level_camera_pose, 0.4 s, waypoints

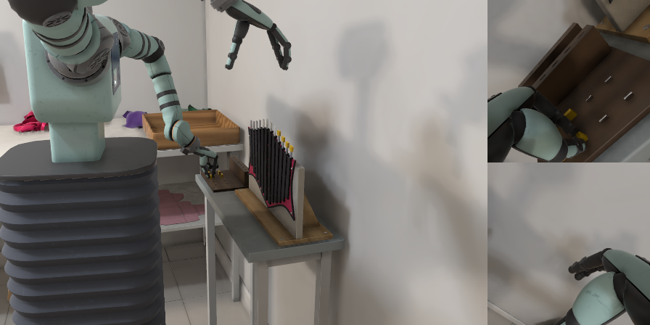R 23 98 929, 0 100 0, 99 0 14, 81, tips 13 -10 103, 18 89 104, 3 90 105. L -117 566 1695, 8 100 3, -94 9 -34, 0, tips 13 -30 104, 14 -45 106, 6 -37 60. Base. Camera 581, 0 29 96, 100 0 0
R506524482500600500599500514081t500500500i500500500m500500500 L471642674508600503406509466000t500500500i500500500m500500500 B500500500

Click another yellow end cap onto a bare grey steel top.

L471638674t500493498i501508498m500500497
